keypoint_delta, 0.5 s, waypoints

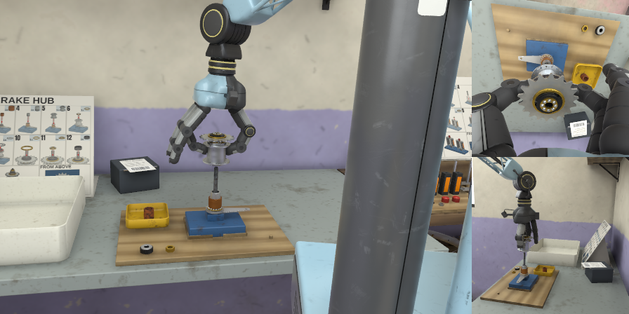R -36 255 927, -5 100 -2, -96 -5 -26, 37, tips 0 -35 158, 30 95 176, 0 26 160, -30 94 176. Camera 453, 1 27 96, 100 -4 0

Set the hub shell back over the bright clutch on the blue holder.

R501536499486499496514501504t500508497i500500500m500487495r500501500
